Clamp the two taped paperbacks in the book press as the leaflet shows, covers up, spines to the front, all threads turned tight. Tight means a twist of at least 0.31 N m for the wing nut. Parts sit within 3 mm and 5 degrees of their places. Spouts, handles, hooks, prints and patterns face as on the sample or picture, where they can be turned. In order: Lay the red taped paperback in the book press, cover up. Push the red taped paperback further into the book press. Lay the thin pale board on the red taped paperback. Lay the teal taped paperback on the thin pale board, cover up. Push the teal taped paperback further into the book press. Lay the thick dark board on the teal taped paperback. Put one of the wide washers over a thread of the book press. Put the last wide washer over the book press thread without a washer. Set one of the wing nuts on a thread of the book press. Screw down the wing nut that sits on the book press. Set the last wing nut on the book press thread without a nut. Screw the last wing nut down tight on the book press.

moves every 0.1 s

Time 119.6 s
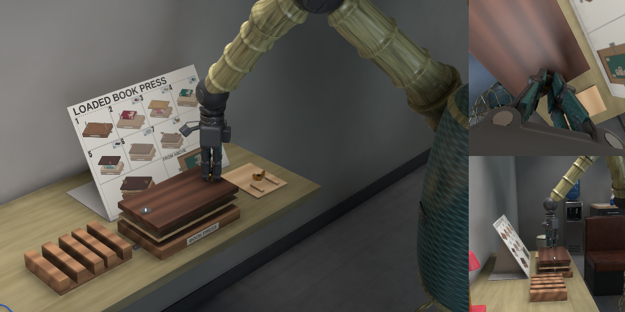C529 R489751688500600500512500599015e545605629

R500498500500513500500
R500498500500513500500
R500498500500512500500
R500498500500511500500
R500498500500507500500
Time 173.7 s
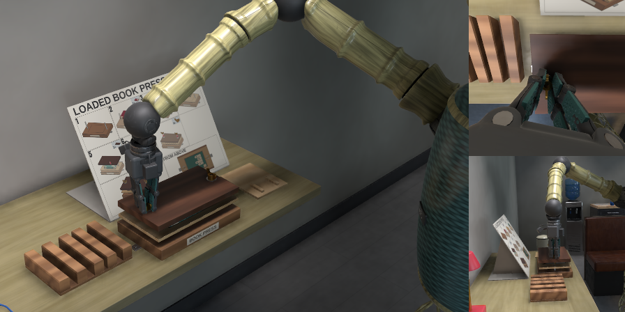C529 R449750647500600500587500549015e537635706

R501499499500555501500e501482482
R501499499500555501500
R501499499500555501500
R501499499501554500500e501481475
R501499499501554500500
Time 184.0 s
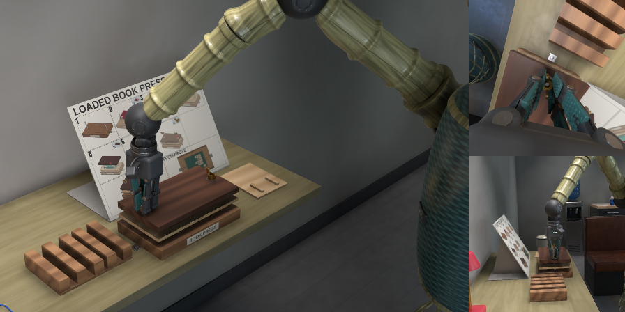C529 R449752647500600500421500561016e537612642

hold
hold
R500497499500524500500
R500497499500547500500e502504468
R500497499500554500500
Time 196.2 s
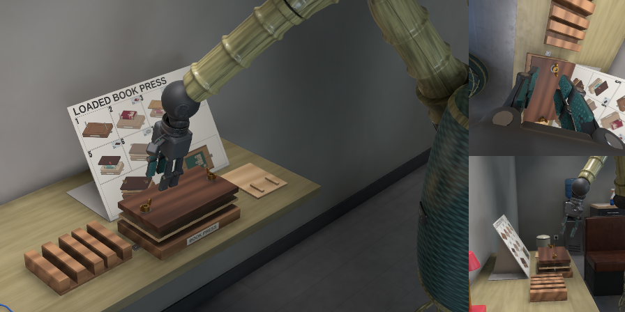C529 R461724635479596520437471572040e564590620

hold
hold
hold
hold
hold
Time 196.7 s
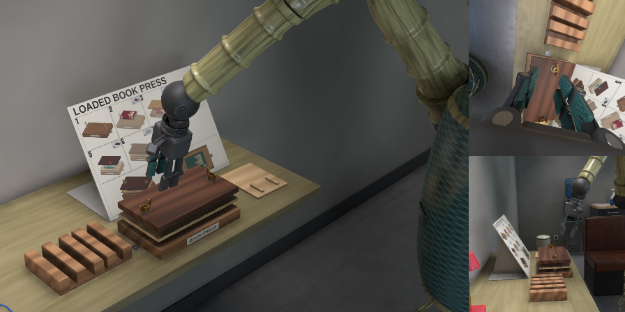C529 R461724635479596520437471572040e564590620

hold
hold
hold
hold
hold
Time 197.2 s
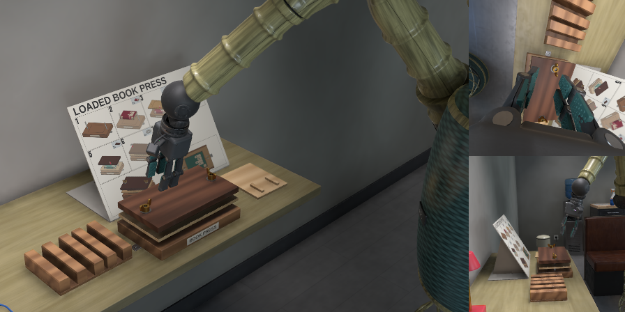C529 R461724635479596520437471572040e564590620

done
